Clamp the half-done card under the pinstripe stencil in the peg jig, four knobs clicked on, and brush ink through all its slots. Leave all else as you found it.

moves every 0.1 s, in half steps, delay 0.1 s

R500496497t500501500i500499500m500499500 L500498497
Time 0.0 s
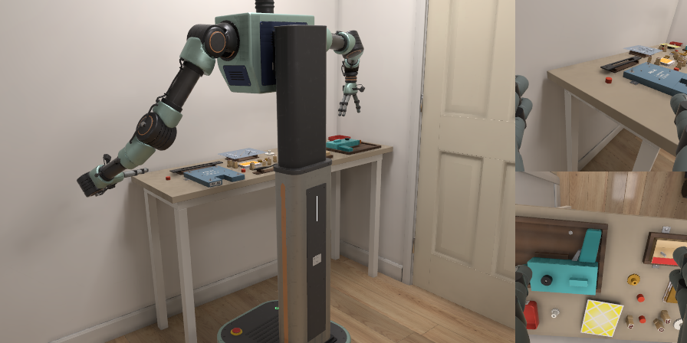C514 R616571834500600500428500430126t500425646i512574647m488574647e600489760 L371599671523507597597496477126t500575645i512426647m488426647e420550596

Rt500503499i500493500m500493500
R500498497t500507502i500478505m500478505
Rt500510502i500468505m500468505
Rt500511502i500469503m500469503
Rt500509501i500469499m500469499
Rt500509500i500469496m500469496
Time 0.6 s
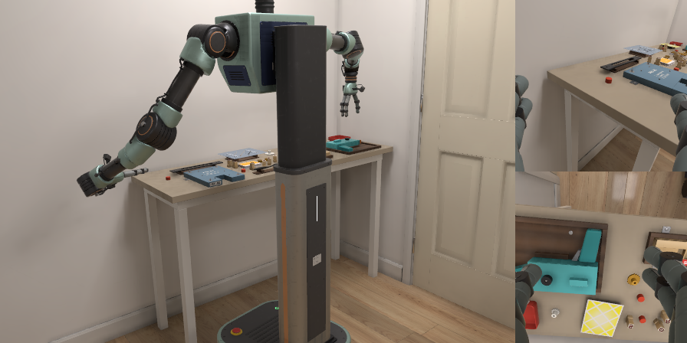C514 R616571834500600500428500430091t500436648i512543652m488543652e600489760 L371599671523507597597496477126t500575645i512426647m488426647e420550596

Rt500509499i500470493m500470493
Rt500512498i500472490m500472490
Rt500512498i500477489m500477489
Ri500483489m500483489
Ri500489490m500489490
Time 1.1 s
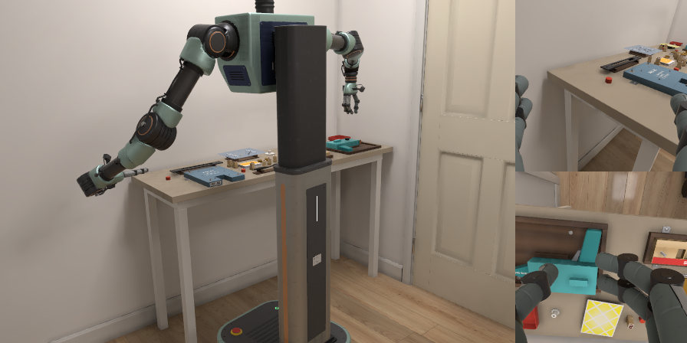C514 R616571834500600500428500430031t500452646i512500641m488500641e600489760 L371599671523507597597496477126t500575645i512426647m488426647e420550596

Ri500493491m500493491
Ri500495491m500495491
Ri500496493m500496493
R499498499501500501500 L501500499t500495500i500505500m500505500
R492504500503502506500i500499498m500499498 L503500500497504503500t500488500i500512500m500512500
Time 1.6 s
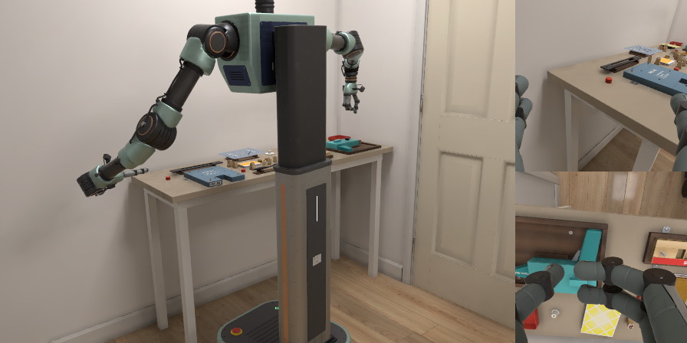C514 R616571834500600500428500430013t500457646i512487627m488487627e600489760 L371599671523507597597496477126t500575645i512426647m488426647e420550596

R483512503507506510500t500503499e500504500 L504498501492508506500t500488500i500512500m500512500
R473522507511508517500t500505498e501500499 L507496504484512510500t500490500i500511500m500511500
R466528511514510523500t500506498e504502496 L510498504482516513500t500493500i500511500m500511500
R460530512517514525500t500505498e504510496 L511498506480518514500t500495500i500511500m500511500
R456532513519516527500e507514493 L514496508476518516500t500495500i500511500m500511500
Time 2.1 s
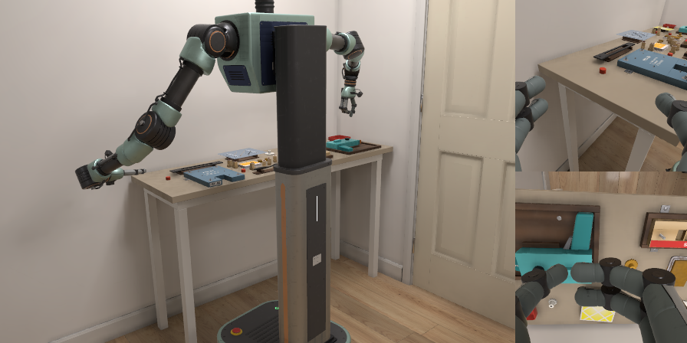C514 R610576836488599508425496434008t500461644i512486625m488486625e600490759 L373599672531519593595500469100t500560646i512443647m488443647e420549594

R458532512519516527500e507516490 L514496508476518519500t500494500i500511500m500511500
R458530512519518527500e508520489 L516498507476518521500t500492500i500511500m500511500
R459528510517520525500e508522489 L516496507476518521500t500491500i500511500m500511500
R456528507516520527500e511522486 L517496506476516521500t500491500i500512500m500512500
R458526506517520525500t500499500e510524487 L517496506477514523500t500491500i500512500m500512500
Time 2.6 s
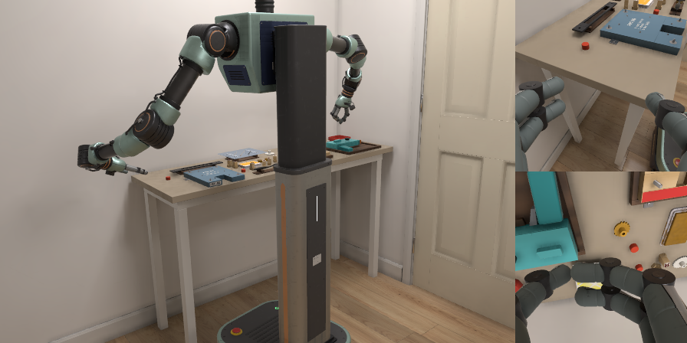C514 R597585841467590527417486446004t500464643i512486625m488486625e603494756 L377599674540545580588507452073t500550646i512460647m488460647e419547591

R459522507516522524500e511522483 L517496506477514523500t500492500i500512500m500512500
R459522504514524525500 L518496504479514524500t500491500i500506500m500506500
R459520504513524524500 L520496506479512524500t500489500i500505500m500505500
R459518502513526521500 L521494504480510526500t500488500
R458518500513528521500 L521494501480510528500t500495499i500506499m500506499
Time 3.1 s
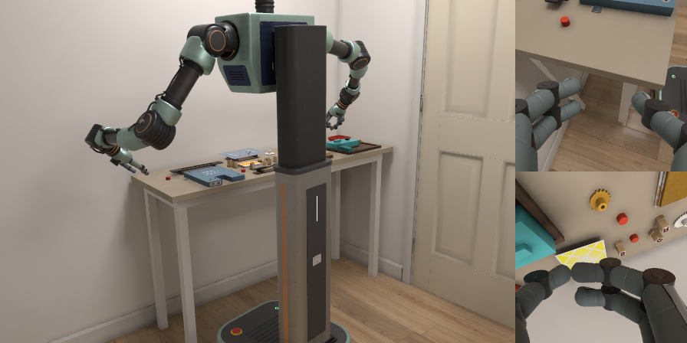C514 R585592843455576547412472462005t500463643i512486625m488486625e606501752 L382599676536570562578514439045t500536646i512473647m488473647e421548590

R459516499509528520500 L521494501480508528500t500483495i500514496m500514496
R458514500507530521500 L521492501480506528500t500494498i500503499m500503499
R458512500503530520500 L524492498482506530500t500500501i500495501m500495501
R455512497502532518500 L525490497483504531500
R455508497500530517500 L525488491485500530500
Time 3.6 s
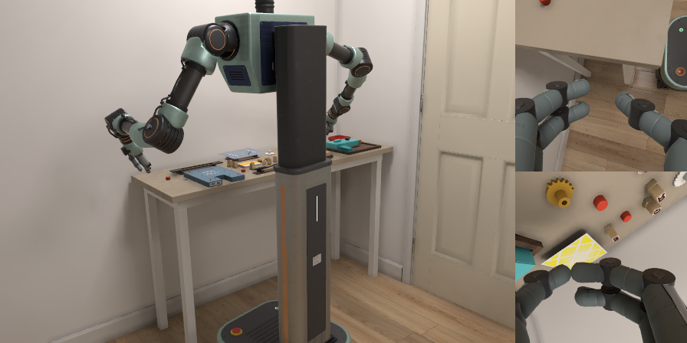C514 R573597844458564564411456485005t500463643i512486625m488486625e607508747 L387598677518588545568522430026t500523644i512480646m488480646e428551589

R456508496496530516500 L524486490487498530500
R462504499494526514500 L523484489490496527500
R469504497493520510500 L520486489490494521500
R472504497492518509500 L518486490493494518500
R466504497489520511500 L518482487494492520500
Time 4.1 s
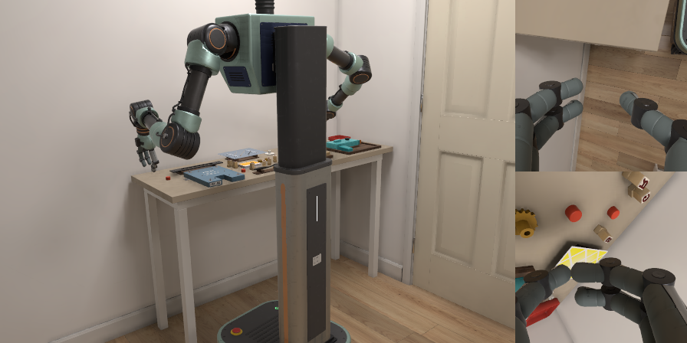C514 R563600844467561572417445509005t500463643i512486625m488486625e606516744 L393595674493594534564530429034t500526646i512475647m488475647e440557590

R456504496485524513500 L523480483493488521500
R453504496479524513500 L520480483494488517500
R452502495476522513500 L514484486496490513500
R452502495476520513500 L506492491
R453502493473518513500 L501498496
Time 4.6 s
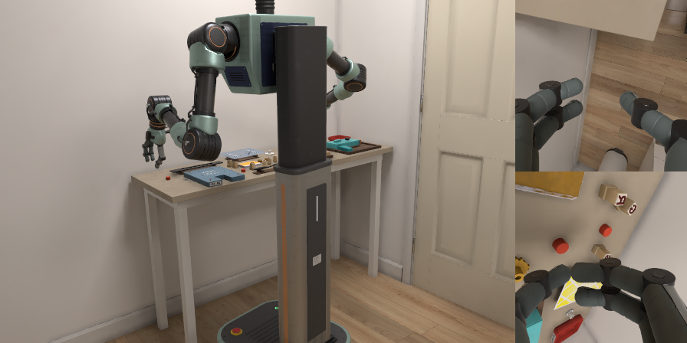C514 R551602844475570567429440536005t500463643i512486625m488486625e601524744 L398590671475593527565537433034t500526646i512475647m488475647e456561594

R452498492469516514500
R455498492469514514500
R459498490472510514500
R465498490475506511500
R476496493480504509500
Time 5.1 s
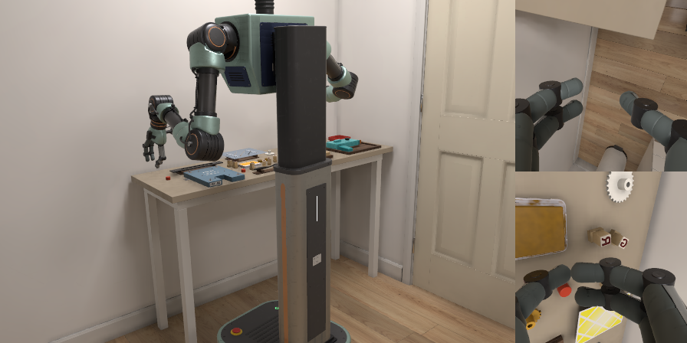C514 R538603842473583549443445562005t500463643i512486625m488486625e592531747 L398590671474593527565537434034t500526646i512475647m488475647e457561594

R482496493487504507500
R490496496493502504500
hold
hold
R501498496
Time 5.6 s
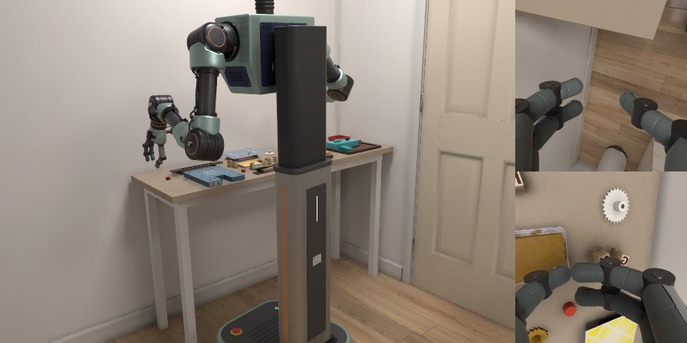C514 R534603841470587540448450569005t500463643i512486625m488486625e588533749 L398590671474593527565537434034t500526646i512475647m488475647e457561594

hold
L500498497
L500498494
hold
hold
